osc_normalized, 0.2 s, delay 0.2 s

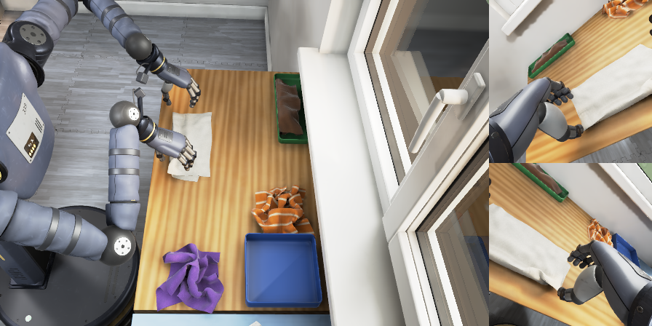R 436 87 835, 1 3 -100, 100 1 1, 55, tips 15 12 124, 21 82 125, 4 82 126, -12 83 122, -28 85 110. L 432 302 835, 0 -3 -100, -100 -1 0, 56, tips 15 -12 124, 21 -82 125, 4 -82 125, -13 -83 122, -27 -85 109. Base. Camera 577 -668 1846, 4 59 -80, 100 0 5

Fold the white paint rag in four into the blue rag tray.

[0.048, -0.012, -0.028, 0.000, 0.001, 0.052, -0.02, -0.001, 0.027, 0.000, 0.000, -0.017, 0.000, 0.000, -0.017, 0.000, 0.000, -0.017, 0.000, 0.000, -0.014, 0.000, 0.000, 0.000, 0.000, 0.000, 0.000, 0.000, -0.17, 0.000, 0.000, 0.000, 0.000, 0.000, 0.000, 0.000, 0.000, 0.000, 0.000, 0.000, 0.000, 0.000, 0.000, 0.000, 0.000, 0.000, 0.000]
